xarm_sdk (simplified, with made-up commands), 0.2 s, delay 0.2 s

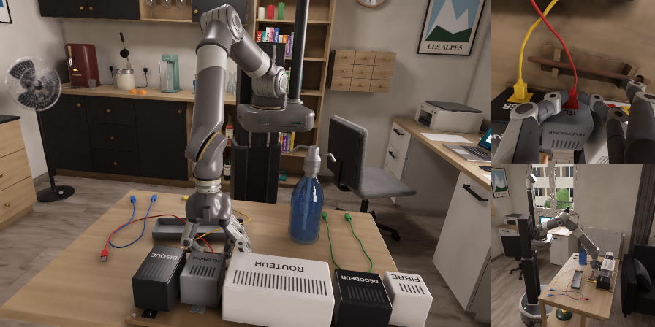R 644 -298 856, 16 2 -99, 18 98 5, 16, tips 0 -20 175, 30 94 176, 0 19 177, -30 94 176. Base. Camera 1277 -368 1354, -91 21 -36, 21 98 4
arm.set_servo_cartesian([643.8, -298.0, 855.7, 177.1, 8.8, 168.9])
arm.set_gripper_position(90)
arm.move_thumb(0.0, -20.4, 174.8)
arm.move_index(30.3, 94.3, 176.3)
arm.move_middle(0.0, 19.0, 177.1)
arm.move_ring(-30.3, 94.1, 175.9)
base.move(0.0, 0.0, 0.0)

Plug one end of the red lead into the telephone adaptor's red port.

arm.set_servo_cartesian([611.8, -292.8, 894.0, 177.1, 8.9, 168.8])
arm.set_gripper_position(104)
arm.move_thumb(0.0, -21.8, 175.1)
arm.move_index(30.3, 109.4, 168.8)
arm.move_middle(0.0, 21.1, 178.1)
arm.move_ring(-30.3, 108.6, 168.3)
base.move(0.1, 0.0, 0.0)
